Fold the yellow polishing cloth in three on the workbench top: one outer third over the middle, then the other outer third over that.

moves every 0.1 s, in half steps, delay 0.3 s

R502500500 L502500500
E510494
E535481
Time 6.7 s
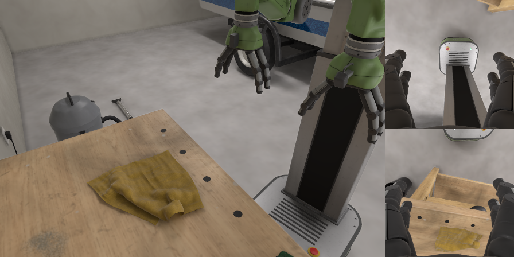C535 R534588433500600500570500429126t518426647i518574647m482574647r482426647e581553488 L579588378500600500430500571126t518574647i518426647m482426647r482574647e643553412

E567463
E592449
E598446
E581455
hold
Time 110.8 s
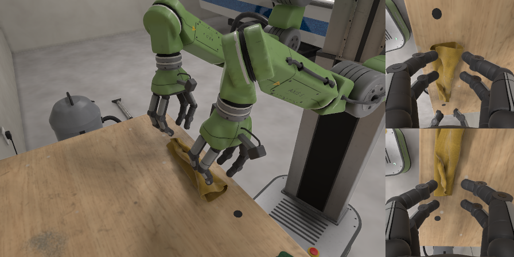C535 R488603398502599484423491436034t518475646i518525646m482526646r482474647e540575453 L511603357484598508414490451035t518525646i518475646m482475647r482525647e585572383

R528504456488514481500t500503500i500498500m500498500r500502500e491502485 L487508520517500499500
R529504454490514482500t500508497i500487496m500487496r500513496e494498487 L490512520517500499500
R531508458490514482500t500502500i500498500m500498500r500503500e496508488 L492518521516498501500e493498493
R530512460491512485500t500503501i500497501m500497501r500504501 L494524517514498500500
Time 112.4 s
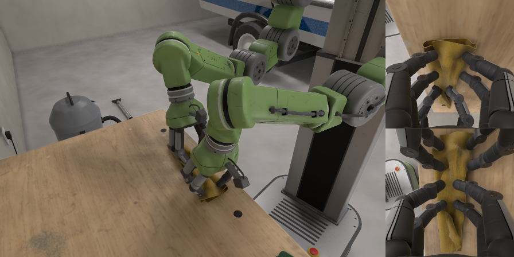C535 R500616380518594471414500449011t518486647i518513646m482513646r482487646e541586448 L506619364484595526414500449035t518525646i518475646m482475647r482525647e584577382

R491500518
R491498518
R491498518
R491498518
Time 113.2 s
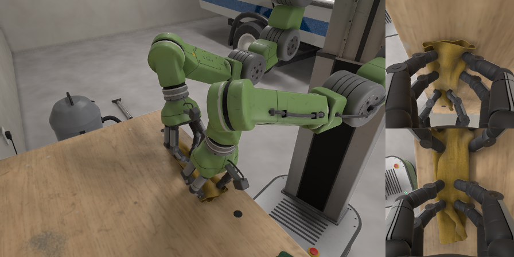C535 R497618386517594471414500449012t518486647i518514647m482514646r482486647e540587452 L506620364484595526414500449035t518525646i518475646m482475647r482525647e584577382

R491500522
R492500521
R492500521
R490498520
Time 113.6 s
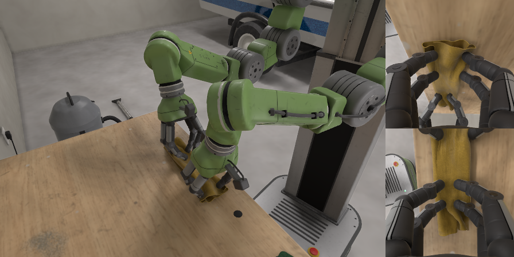C535 R494618390517594471414500449012t518486647i518514647m482514646r482486647e539587454 L506620364484595526414500449035t518525646i518475646m482475647r482525647e584577382

R491498518
R492498516
Li500500501
hold
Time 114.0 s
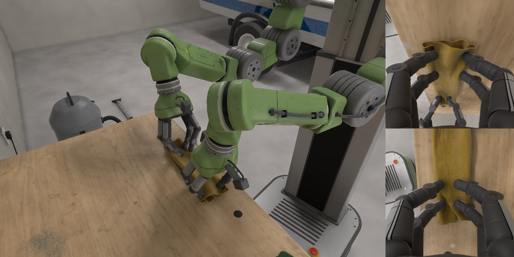C535 R492618394517594471414500449012t518486647i518514647m482514646r482486647e539587456 L506620364484595526414500449035t518525646i518475646m482475647r482525647e584577382

Rm500501500
hold
R502496501
R501482503
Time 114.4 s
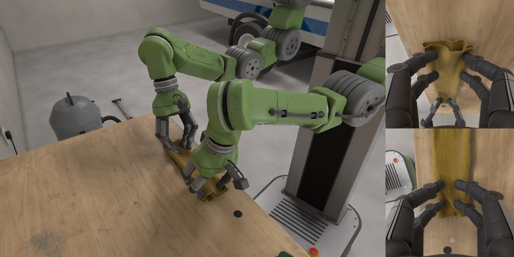C535 R490618396518594471414500449012t518486647i518514647m482514646r482486647e539587456 L506620364484595526414500449035t518525646i518475647m482475647r482525647e584577382

R501468506
R498458511498500499500m500500501 Li500500499
R495460518e495466508 Le498502499
R492466528498500499500e498464515 Le498504499
R489476536498500499500e500468519 Li500499500e498504499
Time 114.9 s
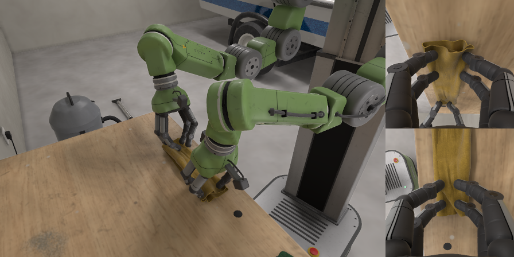C535 R490615397517594471414500449012t518486647i518514647m482515646r482486647e538585456 L506620364484595526414500449035t518525646i518475647m482475647r482525647e584577382

R490484539498500499500m500500499e499476521 L503498502e498504499
R490488539498500499500e498490511 Le499498497
R489492536498500499500
R489496533498500499500
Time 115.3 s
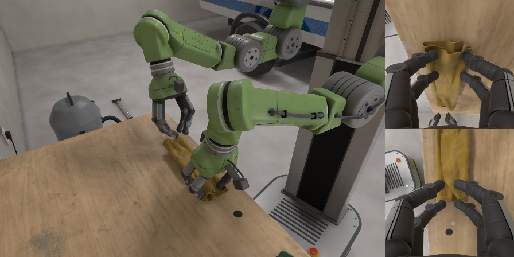C535 R488609402518593469414500449012t518486647i518514647m482515647r482486647e538578459 L506620364484595526414500449034t518525646i518475646m482475647r482525647e584577382

R494498520
hold
R503498502 Li500500501
hold
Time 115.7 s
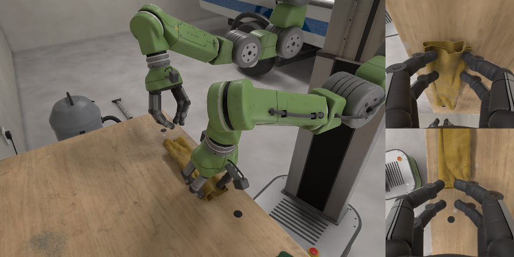C535 R485607409519593468414500449012t518486647i518514647m482515646r482486647e538577463 L506620364484595526414500449035t518525646i518474646m482475647r482525647e584578382

hold
Rt500509500i500500502m500498502r500500502
Rt500525499i500503506m500497506r500503505
Rt500542491i500496506m500495507r500504507
Rt500542486i500494506m500495506r500500507 Li500500499
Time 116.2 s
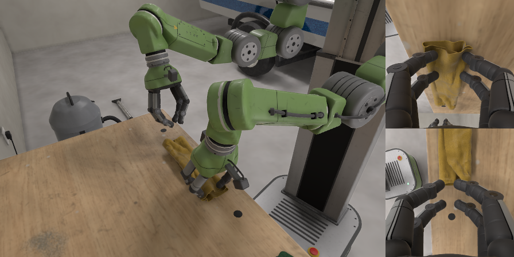C535 R485607410519593468414500449012t518486647i518514647m482515646r482486647e538576463 L506620364484595526414500449035t518525646i518475647m482475647r482525647e584577382

Rt500532484i500492502r500505503
Rt500523486i500488500m500495500r500505500
Rt500513491i500486499m500497500r500505499
Rt498509492i500483496m500497497r500504497
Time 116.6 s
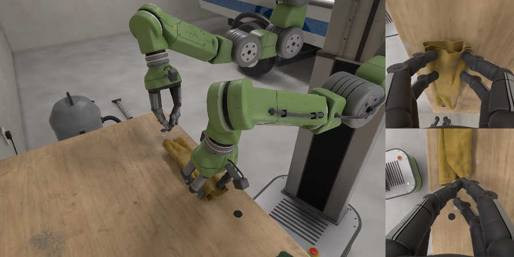C535 R485607410519593468414500449000t518517646i518525656m482513654r482486655e538576463 L506620364484595526414500449035t518525646i518475647m482475647r482525647e584577382

Rt491496499i500473484m500495486r500505486
Rt485485501i500479466m500497468r500503468
Rt487480502i500484457m500504459r500496459 Li500500501
Rt493486500i500492463m500505467r500495467
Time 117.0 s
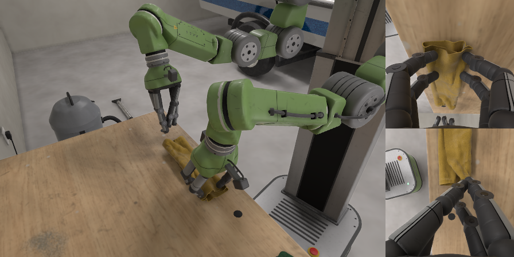C535 R485607410519593468414500449000t518521645i518530657m482508655r482492654e538576463 L506620364484595526414500449035t518525646i518475646m482475647r482525647e584578382

Rt495491500i500502484r500497485
Rt497496500i500505497m500504497r500496497
Rt498499500i500502497m500502498r500498497
R502498501499498502500r500499497
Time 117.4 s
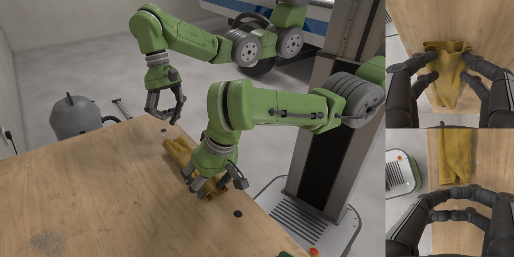C535 R485607410519593468414500449000t503502646i518509616m482508615r482492614e538576463 L506620364484595526414500449035t518525646i518474647m482475647r482525647e584578382

R500498504496486510500i500499497m500500498
R496498507494470517500
R495498508491456525500
R494500510489450529500t500501501i500499499 Li500500499
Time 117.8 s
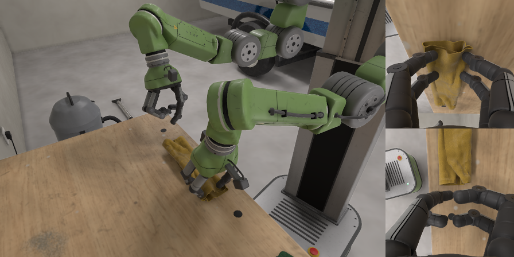C535 R485607410519593468414500448000t500499646i518513610m482511609r482489609e538576464 L506620364484595526414500449035t518525646i518475647m482475647r482525647e584577382

R492500509488446530500
R493502507489444529500t501501500
R492502505487444527500
R493504503487444525500 Li500500501
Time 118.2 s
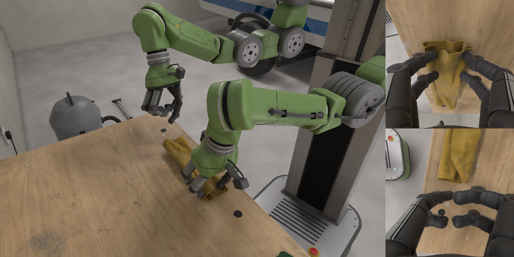C535 R483607412513593467433484428000t500499646i518512609m482511608r482489608e539577465 L506620364484595526414500449034t518525646i518475647m482475647r482525647e584577382

R494506501488442523500t500499501
R494508501490442520500
R494508498491440518500
R493508496492440516500
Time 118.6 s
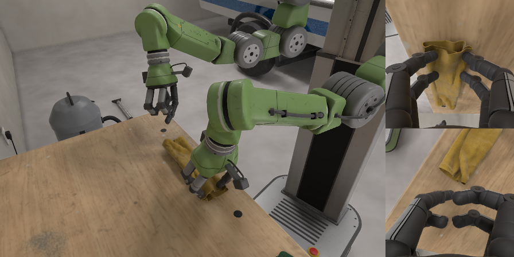C535 R481608413509592462476465409000t501501646i518511608m482511608r482489608e540579467 L506620364484595526414500449035t518525646i518474646m482475647r482525647e584577382

R493510493491438514500
R493514493493438512500
R491514492495438508500
R490516489497440505500
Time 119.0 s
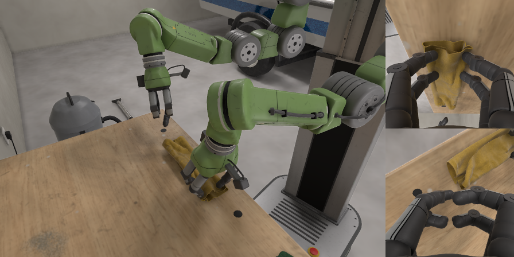C535 R479610412514591461514459410000t501500647i518511608m482511608r482489608e538577467 L506620364484595526414500449034t518525646i518475647m482475647r482525647e584577382

R494518484499450502500
R498524480499464502500 Li500500499
R503524481499474502500
R503520483499482502500
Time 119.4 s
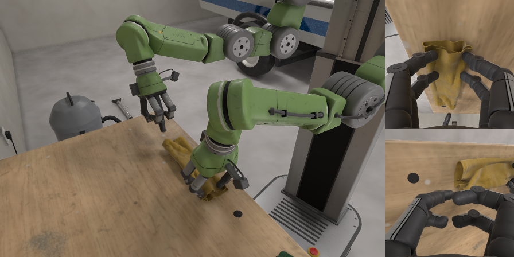C535 R477613410525591466553458426000t501500647i518511608m482511608r482489608e531571463 L506620364484595526414500449034t518525646i518475647m482475647r482525647e584577382

R504510490500490500500
Li500500501
hold
hold
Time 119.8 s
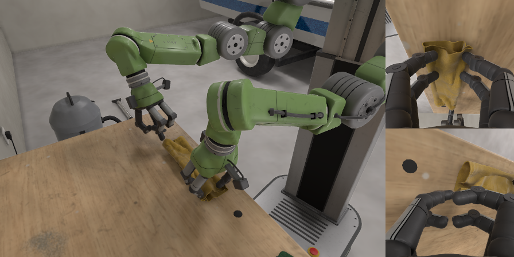C535 R477618407532590471567457439000t501500647i518511608m482511608r482489608e527569459 L506620364484595526414500449034t518525646i518475646m482475647r482525647e584578382

R491496492501496503500e483504489 Le498506496
R481494485501492503500e470498481
R476494482500490500500e463490476 Le497502498
R477492483500492500500 Li500499500
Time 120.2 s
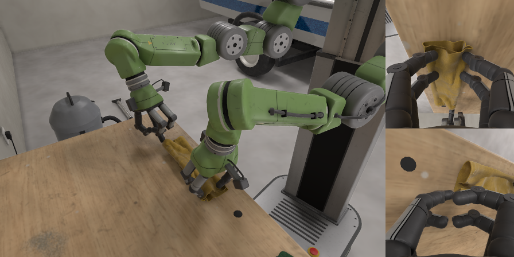C535 R477619406532590472568457441000t501500647i518511608m482511608r482489608e526569459 L506620364484595526414500449034t518525646i518475647m482475647r482525647e584578382

R489496491500494500500
hold
hold
hold
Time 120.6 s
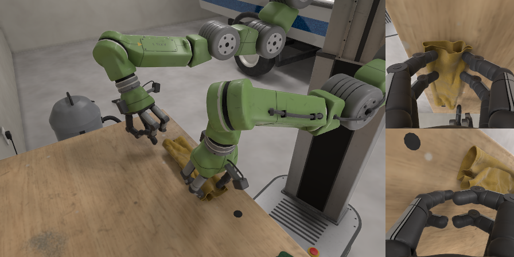C535 R472618403534591475572458445000t501500647i518511608m482511608r482489608e520567455 L506620364484595526414500449035t518525646i518474647m482475647r482525647e583578382

R511496509496502495500
R521496516492502490500
R526498514489504488500
R528496508490504486500
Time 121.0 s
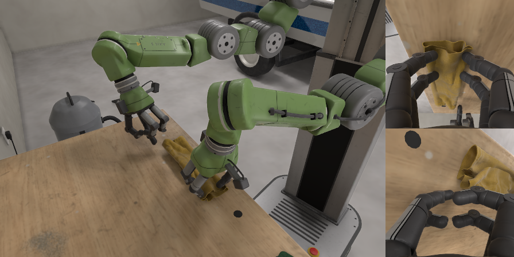C535 R472618403534590474572457446000t501500647i518511608m482511608r482489608e519567454 L506620364484595526414500449035t518525646i518474647m482475647r482525647e583579382

R524498499492504490500
R521498490495502492500
R517500487
R514498485
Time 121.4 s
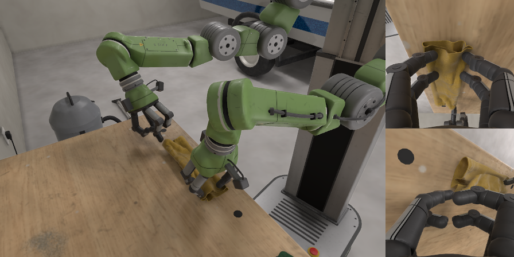C535 R477617405541585467567447447000t501500647i518511608m482511608r482489608e521569458 L506620364484595526414500449035t518525646i518474647m482475647r482525647e583579382

R513498487
R512498489
R513498491
R514498492 Li500501500
